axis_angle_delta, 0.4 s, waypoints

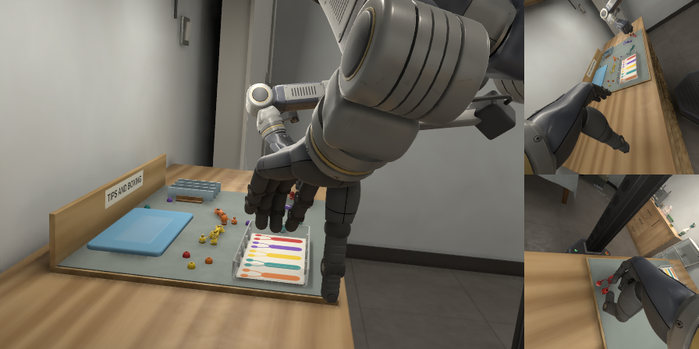R 393 -322 35, -3 2 -100, -78 63 3, 7, tips 17 31 107, 18 63 108, 6 43 72, -10 40 63, -22 40 58. L 349 392 146, 8 -18 -98, -40 89 -20, 96, tips 15 12 123, 21 -106 124, 4 -106 125, -13 -107 122, -28 -104 102. Base. Camera 352 852 313, 10 -97 -21, -99 -11 8

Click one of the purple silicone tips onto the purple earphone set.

right position: 3.3 9.6 0.7; rotation: 0.02 -0.01 -1.00 25.5; gripper: 0.8; thumb: 0.0 0.0 0.0; index: 0.0 0.0 0.0; middle: 0.0 0.0 0.2; ring: 0.0 0.0 0.2; little: 0.1 0.0 0.1
left position: 0.0 0.0 0.0
base: 0.0 0.0 0.0
